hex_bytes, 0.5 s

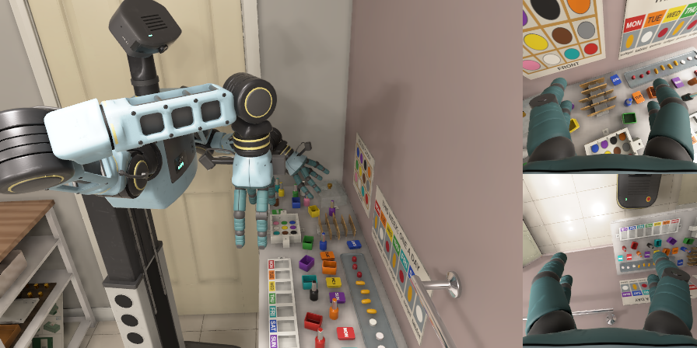R -27 375 546, 0 100 0, 14 0 99, 112, tips 19 -66 131, 19 66 131, -19 66 131, -19 -66 131. L 160 611 1079, 72 64 -27, -36 0 -93, 112, tips 19 66 131, 19 -66 131, -19 -66 131, -19 66 131. Base. Camera 831, -2 46 89, 100 5 0

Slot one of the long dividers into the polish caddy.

7F880180280080080000080080080080080080080080080080080080085A7E97CE7D87CD8553318007488058008B18058008B180580074F805800800800
